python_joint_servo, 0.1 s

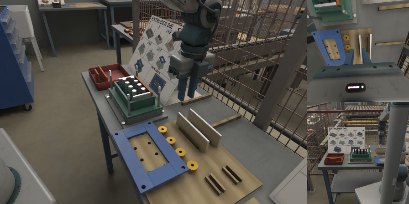R joints 31 28 12 92 -6 61 94, 552 -195 144, 0 1 -100, 93 -37 -1, 24. Torso joints 504. Base. Camera 143 -404 427, 64 51 -57, 64 -76 3
arm.servo_j([0.538, 0.484, 0.213, 1.608, -0.101, 1.069, 1.646])
arm.gripper.move(0.024)
torso.move(0.504)
base.move(0.000, 0.000, 0.000)

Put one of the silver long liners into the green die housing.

arm.servo_j([0.576, 0.553, 0.187, 1.613, -0.107, 0.993, 1.588])
arm.gripper.move(0.025)
